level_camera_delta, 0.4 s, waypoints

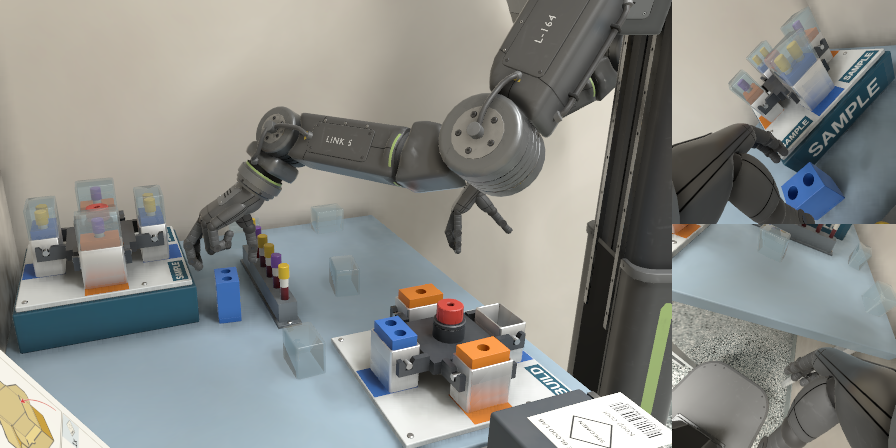R 271 449 1083, 38 90 -22, -92 39 0, 81, tips 13 -10 103, 18 89 104, 3 90 105, -11 90 102, -24 88 86. L -162 374 830, 0 100 0, 97 0 24, 64, tips 12 0 104, 20 -77 105, 5 -77 105, -8 -34 55, -18 -33 50. Base. Camera 1287, 0 36 93, 100 0 0

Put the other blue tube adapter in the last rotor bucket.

R500500500500500501500t500500500 L500503499500500500485t500491500i500508500m500508500l500501499 B500500500
